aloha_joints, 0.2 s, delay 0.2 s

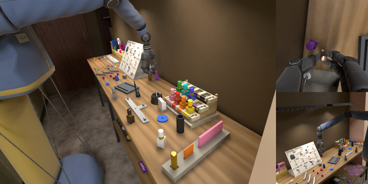R joints 98 -11 -121 65 -63 19 -33, 821 252 895, 1 -1 -100, -92 -39 -1, 9, tips 0 -15 176, 15 17 177, -15 15 177. Torso joints 763. Base. Camera 639 -932 1323, 5 89 -45, 98 -12 -13
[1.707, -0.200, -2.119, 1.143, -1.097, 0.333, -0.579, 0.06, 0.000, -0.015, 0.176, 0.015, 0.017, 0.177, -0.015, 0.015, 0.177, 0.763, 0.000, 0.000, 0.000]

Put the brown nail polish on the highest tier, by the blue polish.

[1.769, -0.178, -2.070, 1.180, -1.147, 0.360, -0.540, 0.00, 0.000, 0.001, 0.169, 0.015, 0.004, 0.172, -0.015, 0.004, 0.172, 0.763, 0.000, 0.000, 0.000]
